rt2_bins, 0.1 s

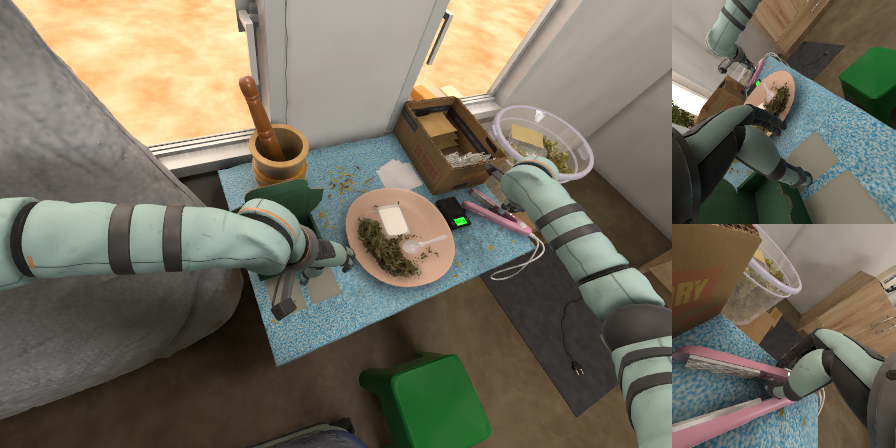R 577 -626 15, 0 -5 -100, 7 -100 5, 13, tips 13 18 105, 13 52 106, 5 36 62. L 499 -124 60, -1 0 -100, -15 99 0, 67, tips 13 1 105, 18 -79 105, 4 -79 106. Base. Head -17 30. Camera 342 -29 534, 46 -26 -85, -25 -96 15

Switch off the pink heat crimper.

0 128 128 128 128 128 128 224 128 128 128 128 127 129 128 128 128 128 128 128 128 128 128 43 128 128 128 128 128 128 128 128 128 128 128 128 128 128
